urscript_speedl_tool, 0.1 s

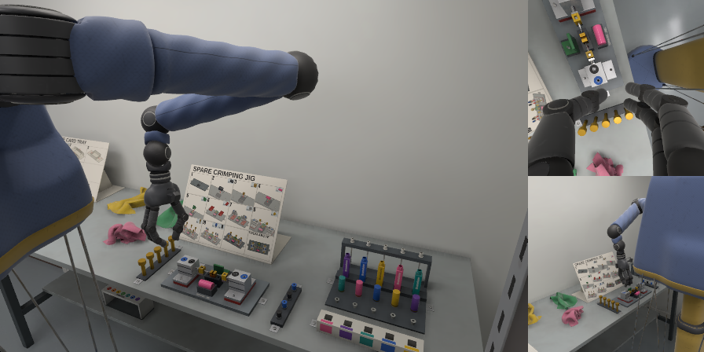R -314 572 913, 3 98 -17, -71 -10 -69, 28, tips 0 -26 176, 15 25 178, -15 24 178. Base. Camera 1543, -1 38 92, 100 3 0

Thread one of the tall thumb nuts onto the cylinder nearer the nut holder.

speedl(in_tool([-0.145, 0.040, 0.004, 0.33, -0.02, -1.80]), a=5)
rq_move(208)
set_thumb([0.000, 0.000, 0.000])
set_index([0.000, 0.000, 0.000])
set_middle([0.000, 0.000, 0.000])
set_base([0.000, 0.000, 0.00])
